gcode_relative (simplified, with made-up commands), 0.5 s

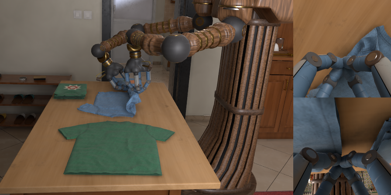R 556 -131 40, -62 1 -79, -61 -64 47, 4, tips 0 -14 174, 7 -2 171, 0 10 173, -10 0 173. L 506 142 108, -14 0 -99, 18 98 -2, 2, tips 0 12 174, 9 1 172, 0 -9 173, -10 1 173. Base. Camera 661 1616 584, -13 -94 -33, -99 11 5

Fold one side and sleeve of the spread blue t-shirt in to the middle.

T1 G91 G1 X0.0 Y0.0 Z0.0 A0.0 B0.0 C0.0 S0.0
T2 G91 G1 X-18.8 Y2.3 Z-1.0 A0.0 B-0.2 C0.0 S0.0
